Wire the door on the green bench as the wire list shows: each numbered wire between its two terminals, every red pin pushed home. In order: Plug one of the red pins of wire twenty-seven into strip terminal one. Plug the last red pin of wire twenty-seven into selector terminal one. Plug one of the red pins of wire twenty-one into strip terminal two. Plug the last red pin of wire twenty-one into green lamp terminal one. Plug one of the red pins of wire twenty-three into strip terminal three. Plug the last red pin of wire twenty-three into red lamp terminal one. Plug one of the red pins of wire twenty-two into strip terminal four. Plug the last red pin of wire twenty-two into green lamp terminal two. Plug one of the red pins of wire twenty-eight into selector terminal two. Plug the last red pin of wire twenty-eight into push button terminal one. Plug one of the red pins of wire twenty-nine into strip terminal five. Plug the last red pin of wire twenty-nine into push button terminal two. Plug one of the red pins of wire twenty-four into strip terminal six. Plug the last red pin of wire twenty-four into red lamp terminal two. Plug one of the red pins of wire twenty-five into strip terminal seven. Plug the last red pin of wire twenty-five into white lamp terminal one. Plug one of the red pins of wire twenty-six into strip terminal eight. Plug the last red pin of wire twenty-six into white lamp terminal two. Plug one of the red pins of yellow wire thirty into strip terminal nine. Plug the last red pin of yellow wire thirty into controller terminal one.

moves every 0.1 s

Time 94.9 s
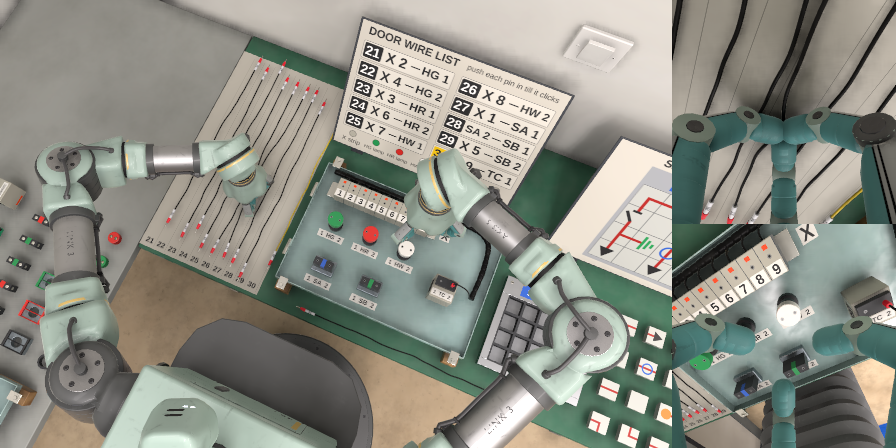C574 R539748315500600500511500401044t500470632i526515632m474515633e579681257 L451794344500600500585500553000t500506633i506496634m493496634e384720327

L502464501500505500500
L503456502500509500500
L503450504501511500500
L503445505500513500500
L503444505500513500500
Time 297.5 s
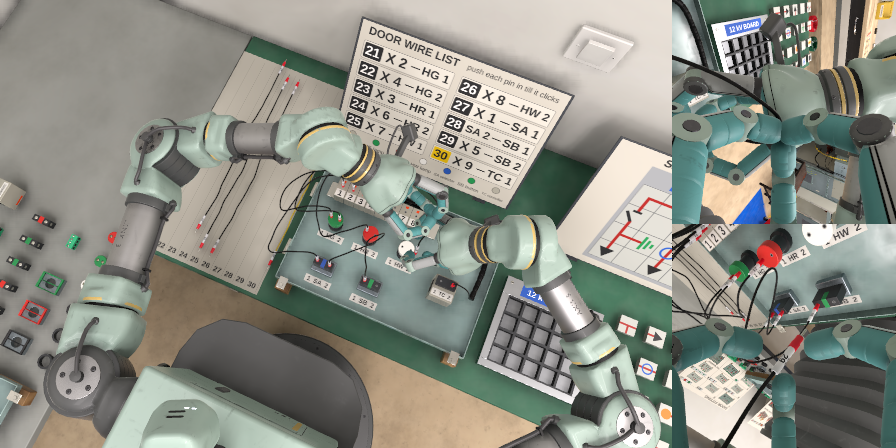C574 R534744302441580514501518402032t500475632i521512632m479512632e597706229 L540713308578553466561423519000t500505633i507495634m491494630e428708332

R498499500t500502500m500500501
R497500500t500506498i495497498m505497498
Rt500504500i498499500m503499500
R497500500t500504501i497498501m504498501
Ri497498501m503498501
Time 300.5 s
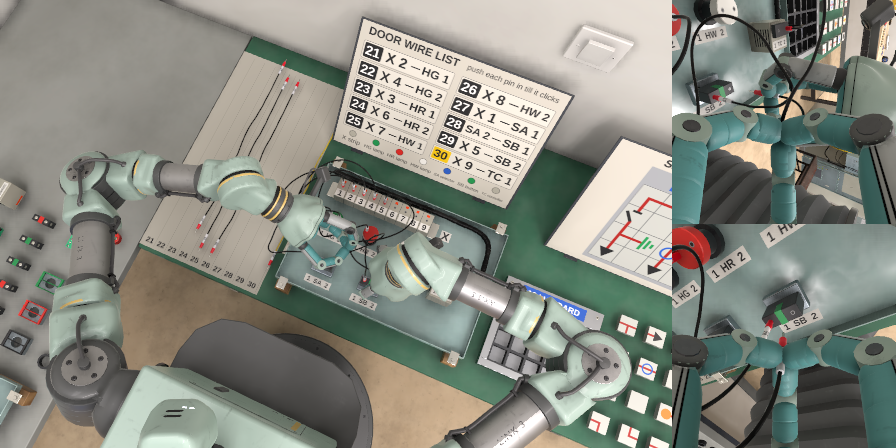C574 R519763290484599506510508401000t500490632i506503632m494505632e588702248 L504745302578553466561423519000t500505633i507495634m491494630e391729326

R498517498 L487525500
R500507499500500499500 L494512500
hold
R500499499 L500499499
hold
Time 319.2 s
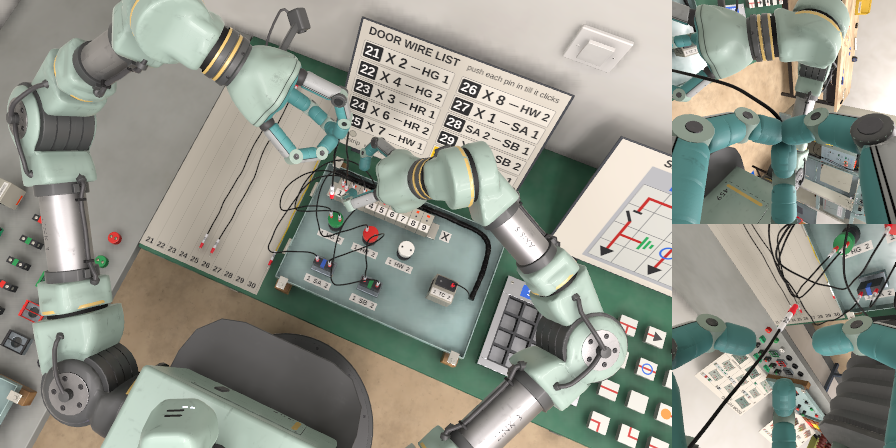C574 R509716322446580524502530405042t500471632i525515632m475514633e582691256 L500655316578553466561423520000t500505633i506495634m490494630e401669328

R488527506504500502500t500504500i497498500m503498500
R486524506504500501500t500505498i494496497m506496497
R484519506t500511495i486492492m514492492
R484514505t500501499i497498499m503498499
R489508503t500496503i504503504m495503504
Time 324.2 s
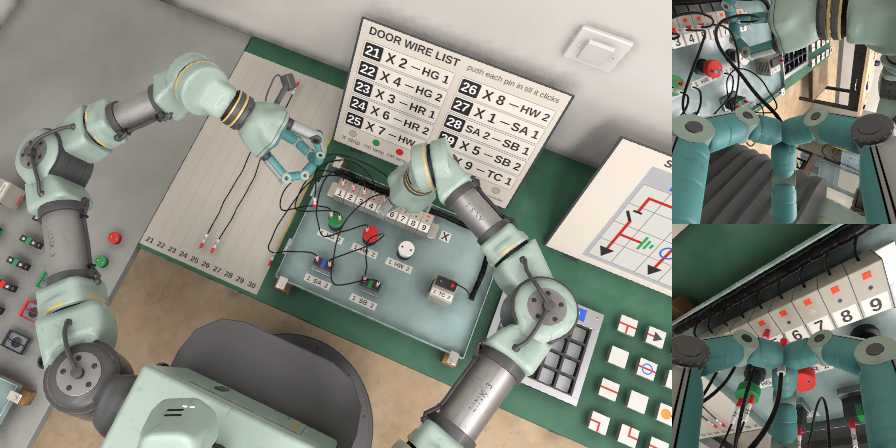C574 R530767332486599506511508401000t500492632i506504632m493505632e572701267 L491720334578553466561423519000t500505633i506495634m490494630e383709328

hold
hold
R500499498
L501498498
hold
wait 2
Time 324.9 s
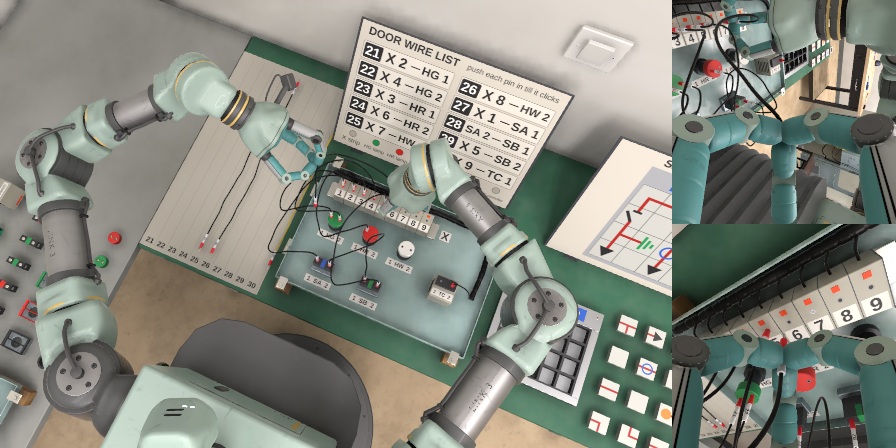C574 R530767332486599506511508401000t500492632i506504632m493505632e572702266 L491720334578553466561423519000t500505633i506495634m490494630e383709328

R502504499499500498500
R503508500498500497500
R502510500497500496500
R499508499497500496500
R498506498i483492484m515487485
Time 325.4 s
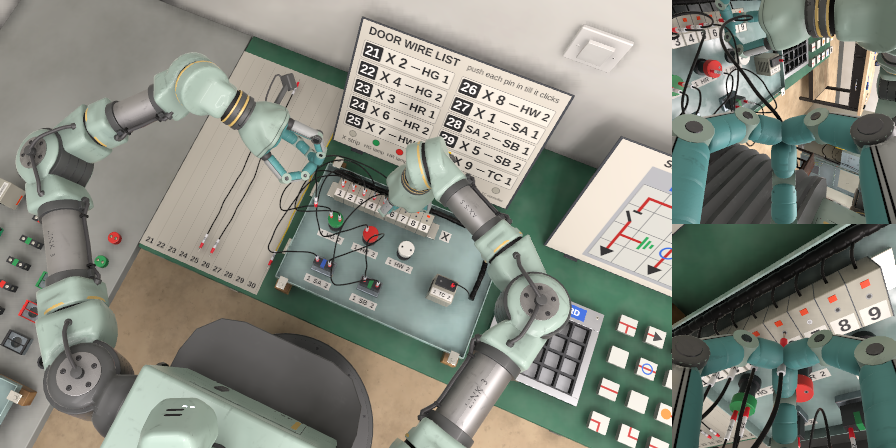C574 R531771332490599503511504401000t500492632i506504632m493505632e570702269 L491720334578553466561423519000t500505633i506495634m490494630e383709328

R497504497
R498503497
R498503497
R499503498
R500504498
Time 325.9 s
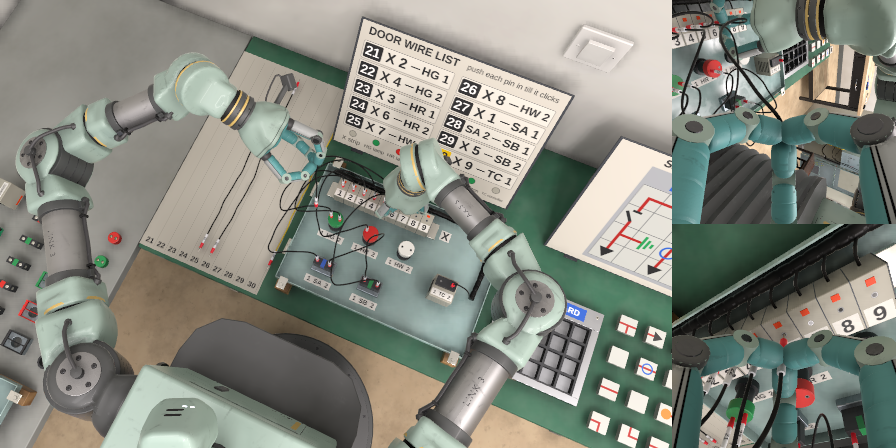C574 R530773332491600502511503401000t500491632i506504632m493505632e569703269 L491720334578553466561423519000t500505633i506495634m490494630e383709328

R501506499
R501509499t500514490i481491481m517486482
R501512499t500516488i480490478m519485479
R501515498t500517487i478488476m522484477
R501514498i479488477
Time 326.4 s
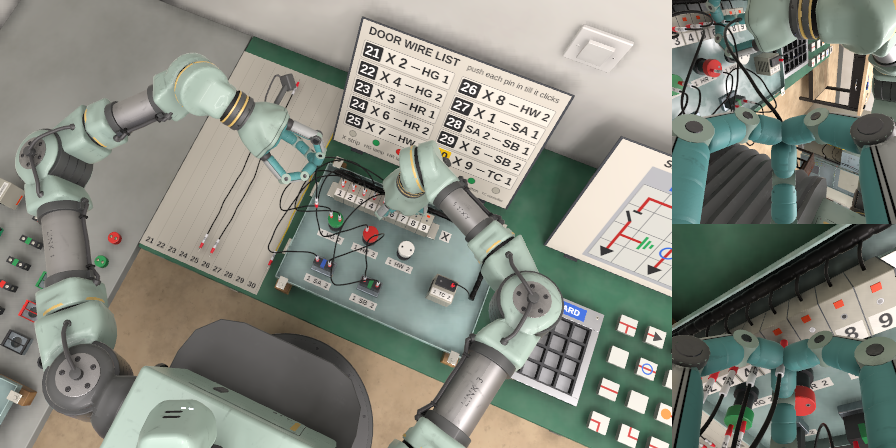C574 R530775332491600503511504401000t500492632i506504631m492504632e569705269 L491720334578553466561423519000t500505633i506495634m490494630e383709328

Rt500518485i479487478m523487476
hold
hold
R501504498t500509493i488493490m513492490
R501499498t500500501i499499500m501499500
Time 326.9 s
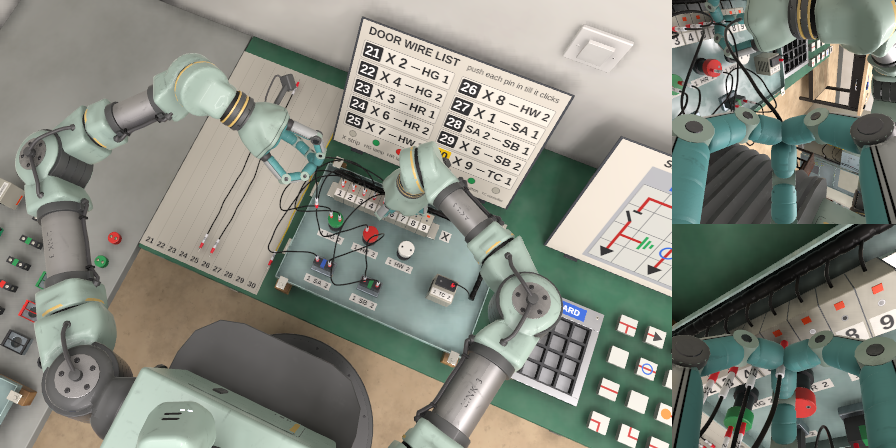C574 R530775332491600503511504401000t500491631i506504631m492504631e569705269 L491720334578553466561423519000t500505633i506495634m490494630e383709328

R501498498t500498500i501500500m499500500
R500498498t500497500i503501500m498501500
Rt500496500i504502500m497501500
R500495498t500492500i508505500m493504500
R501485498t500490500i510506501m491506500
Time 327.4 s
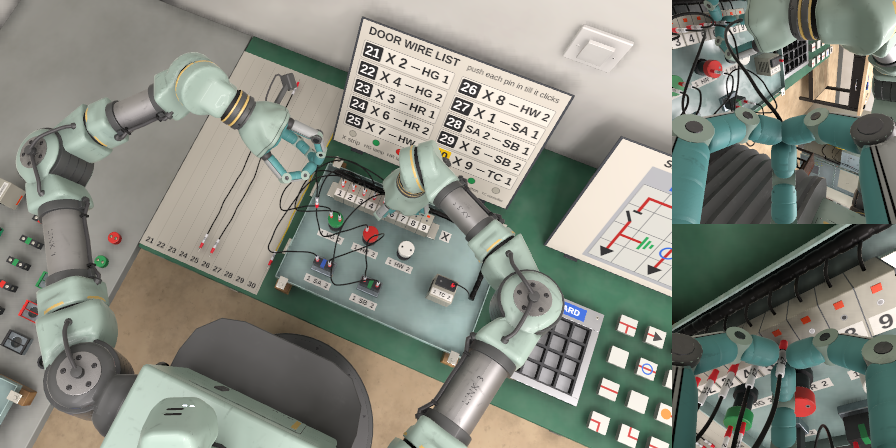C574 R530775332491600502511503401010t500486632i510506631m488506632e569704269 L491720334577553466561423519000t500505633i506495634m490494630e383709328

R502474498t500492501m493505501
R502463498
R503458497500500501500t500497501i504502501m497502501 L502498498
R507453495501500504500t500492500i509504501m492504500 L512493496
R512451493503500506500 L524486493
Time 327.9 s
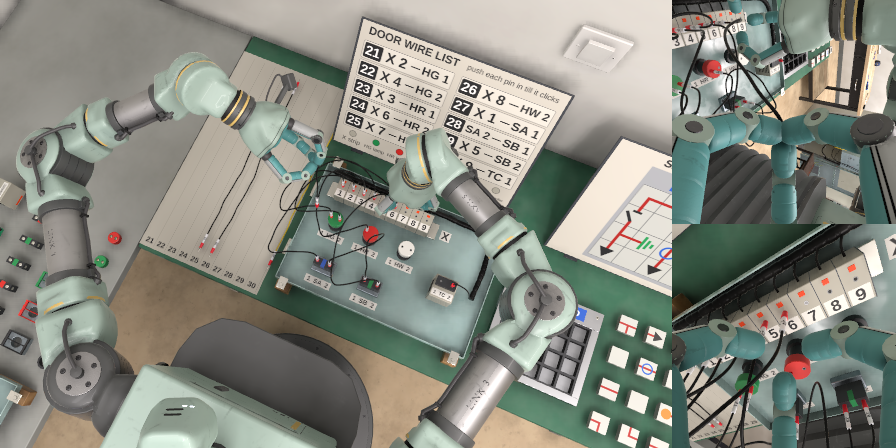C574 R531760331490599503511504401032t500475633i520512632m479512633e571695268 L492719334578553466561423519000t500505633i506495634m490494630e384709329

R518448488505500509500 L539479490
R523448482505500511500t500498500 L548476488
R527452472506500513500 L553476485
R528460462506500514500 L554479482
R528471452506500514500 L554484478
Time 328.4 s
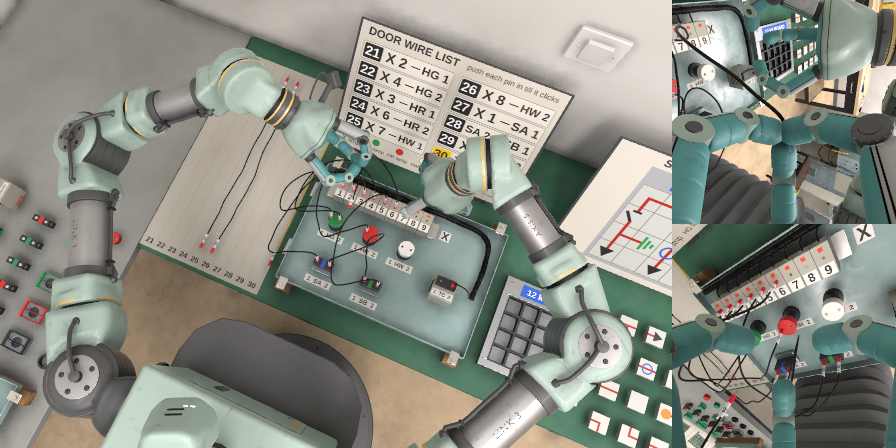C574 R540739323474596511509514401044t500470633i526515633m474515633e584688252 L512711329577553466561423519000t500505633i506495634m490494630e402703333

R528478447506500513500 L553489474500499499500
R527483445506500513500 L551495470
R525484445505500513500 L548501466
R518487451505500513500 L544507463
R509492459505500513500 L540511462500500500500
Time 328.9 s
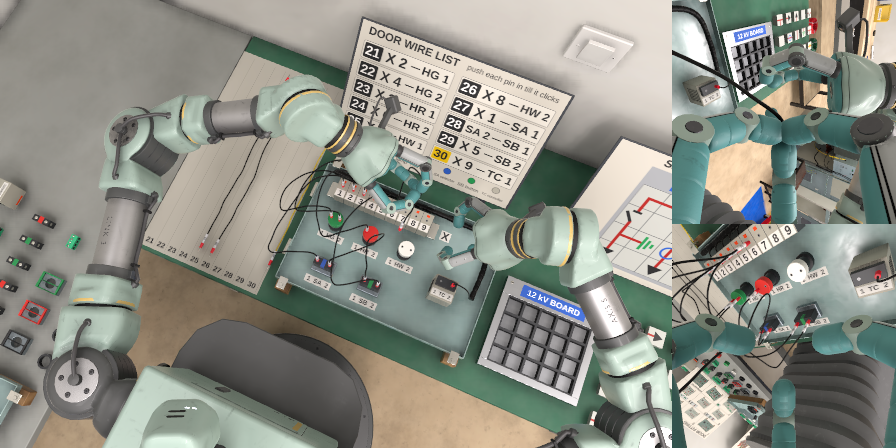C574 R552731300455587520505525403044t500470633i526515633m474515633e599693223 L535709316578553466561423520000t500505633i506495634m490494630e422701333

R494499478505500510500 L532512466
R483503495503500507500 L524509473
R482504504 L512506484
R489502504500500502500 L504502493
hold
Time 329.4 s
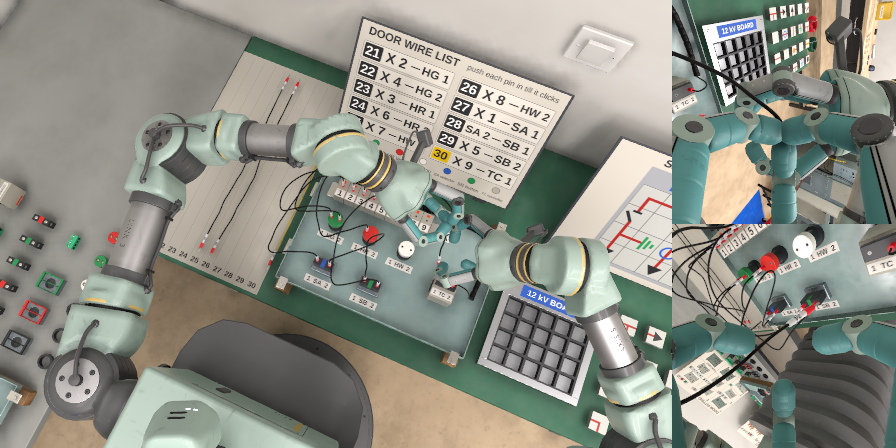C574 R548731296446581523502529404044t500470633i526515633m474515633e601698216 L545713306578553466561423520000t500505633i506495634m490494630e432702332

hold
hold
hold
hold
R497499501 L496499501
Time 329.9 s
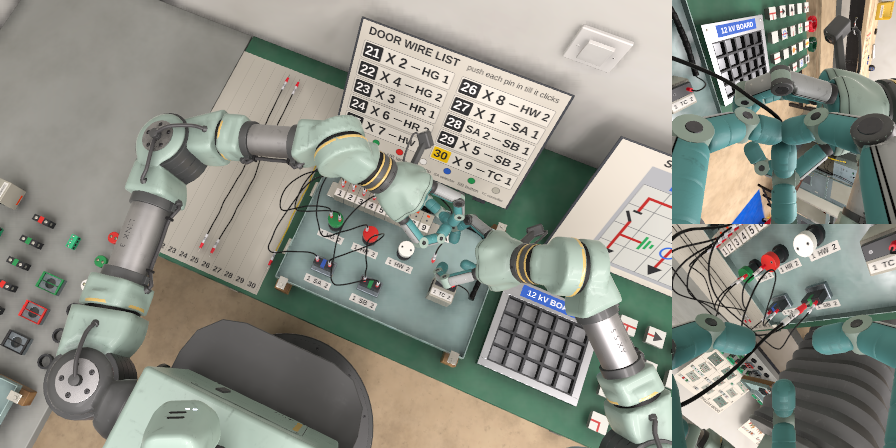C574 R548731295446581524502529404044t500470633i526515633m474515633e601698216 L546713305578553466561423520000t500505633i506495634m490494630e433702332

hold
hold
hold
hold
hold
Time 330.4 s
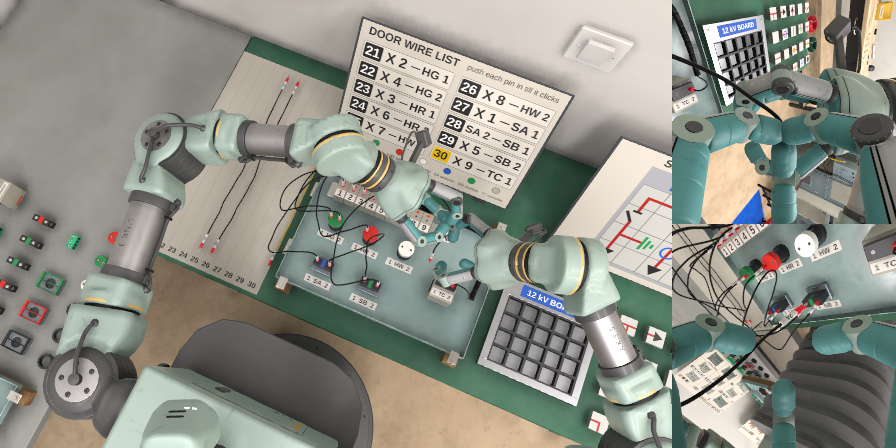C574 R548731296446581524502529404044t500470633i526515633m474515633e601698216 L545713305578553466561423520000t500505633i506495634m490494630e432702332

hold
hold
hold
hold
R495509502496499501500t500502500i495498500m504498500
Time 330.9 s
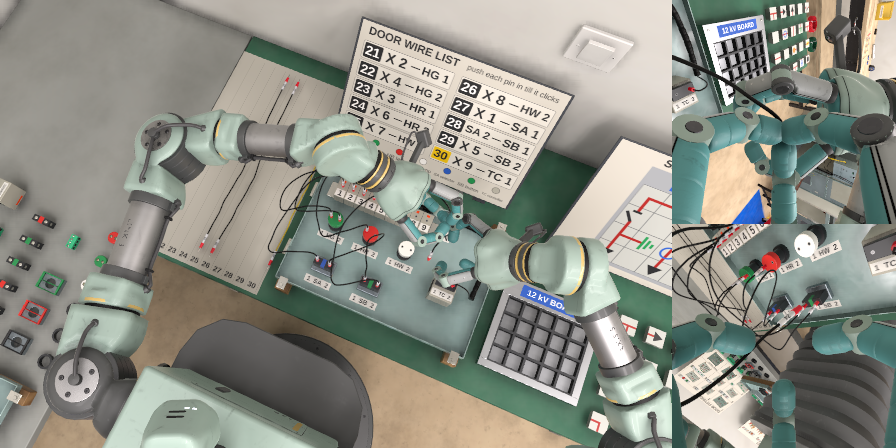C574 R548731296446581524502529404044t500470633i526515633m474515633e601698216 L545713305578553466561423520000t500505633i506495634m490494630e432702332

R492520505491499503500
R488526507489500503500t500502500i499500500m501500500
R486524508492500503500t500507497i494496496m506496496
R484519506t500503500i499499500m502499500
R484515504498500501500t500505498i492495496m507496497
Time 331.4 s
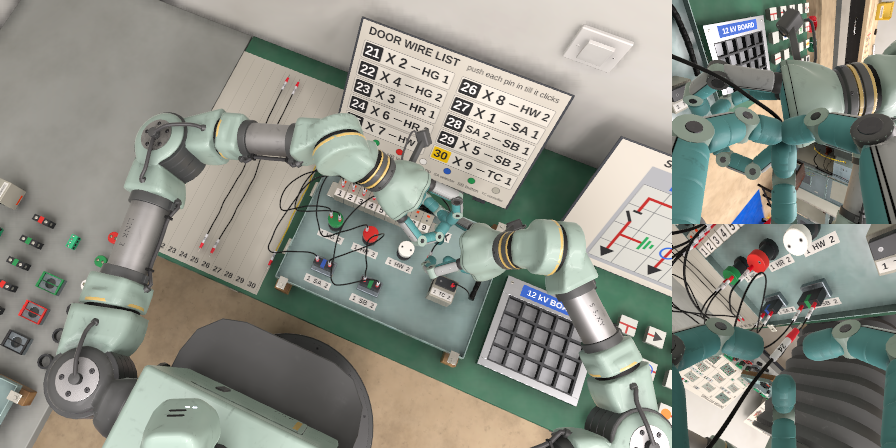C574 R542742299442580514502518402031t500476632i520511631m480512631e599702224 L545714306578553466561423520000t500505633i506495634m490494630e432702332

R488509502t500499502i502501502m499501502
Rt500499501
hold
hold
R498499500t500501500i499500500
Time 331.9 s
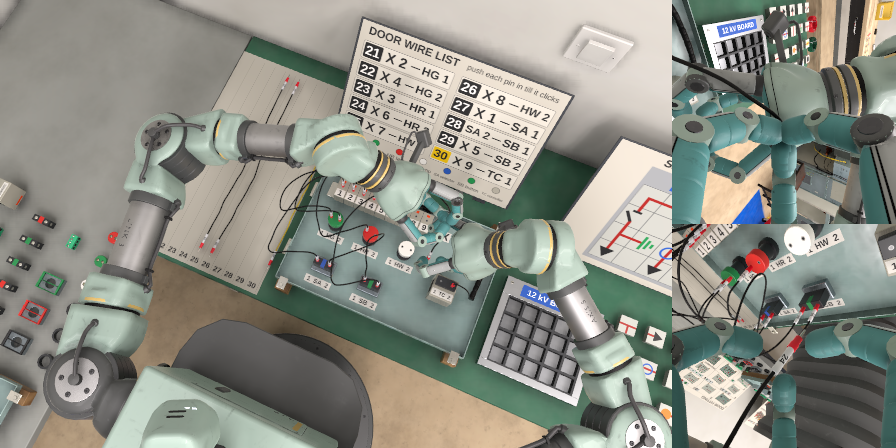C574 R540744299442580513502517402033t500475633i522512633m479512632e599703225 L545713305578553466561423520000t500505633i506495634m490494630e432702332

R497500501t500505498i494497497m505497497
Rt500504500i497498500m503498500
Rt500504501i496498501m504498501
Rt500503501i497498501m503498501
Rt500503500i496498500m504498500
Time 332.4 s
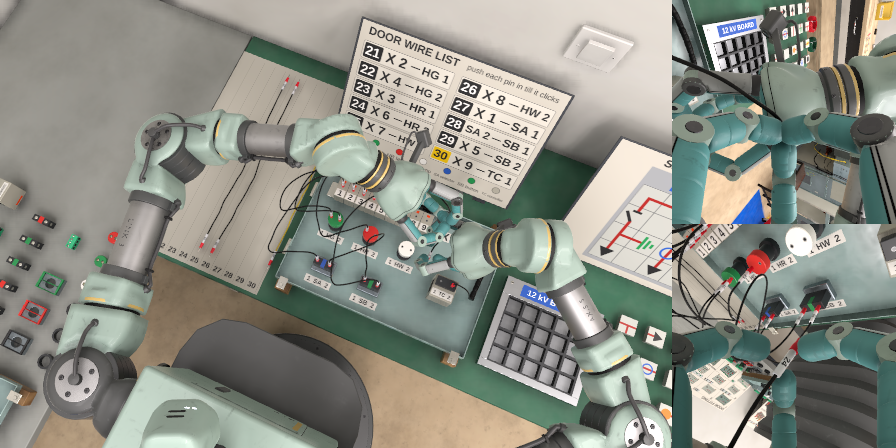C574 R540744300442580513502517402021t500481633i516509633m484509632e598704226 L545713305578553466561423520000t500505633i506495634m490494630e432702332

Rt500504500i495497500m504497500
Rt500504500i496497500m504498500
Rt500504500i496497500m504498500
Rt500504500i495497500m504498500
Rt500504500i495498500m504497500
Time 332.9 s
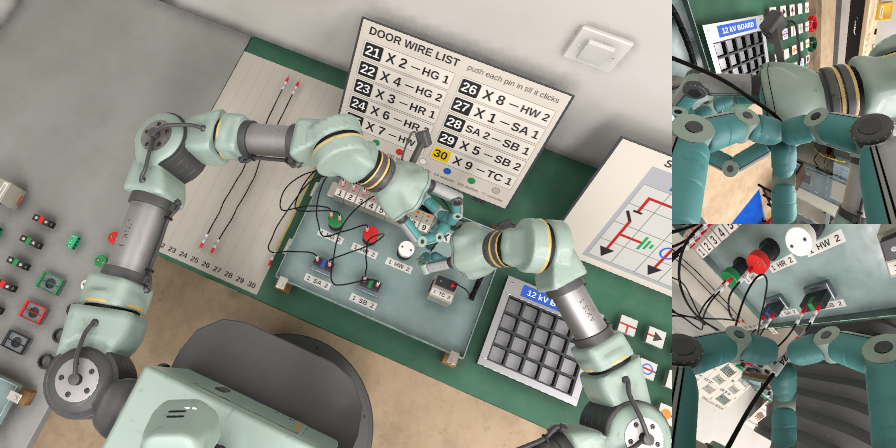C574 R540744300442580513502517402008t500487633i510505633m489506633e598704226 L545713305578553466561423520000t500505633i506495634m490494630e432702332

Rt500505500i495498500m504497500
Rt500505500i495497500m504497500
Rt500504497i494496495m506497495
Rt500510491i486492486m515491486
Rt500516485i480489477m522487476
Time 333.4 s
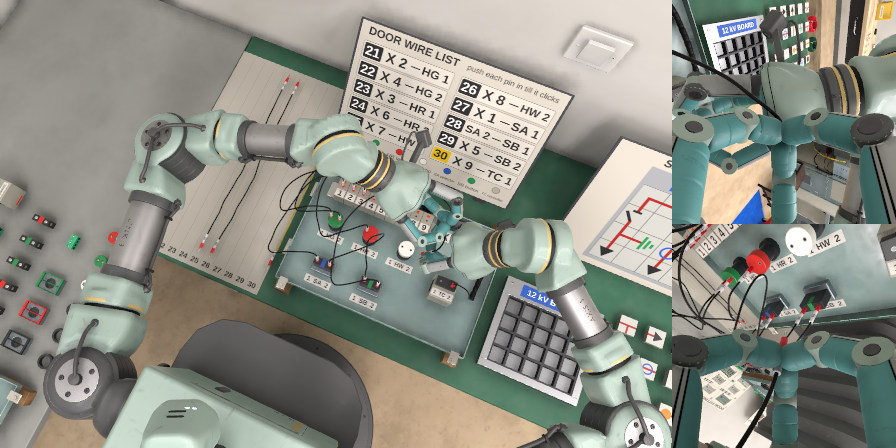C574 R540744300442580513502517402000t500491632i505502631m492506632e598704226 L545713305578553466561423520000t500505633i506495634m490494630e432702332

Rt500517485i480489479m522486476
R496499501500500499500 L496500501
R489501506500500495500m522485476 L483506508
R480504513499499490500 L468513516
R472506519498499485500 L454519524
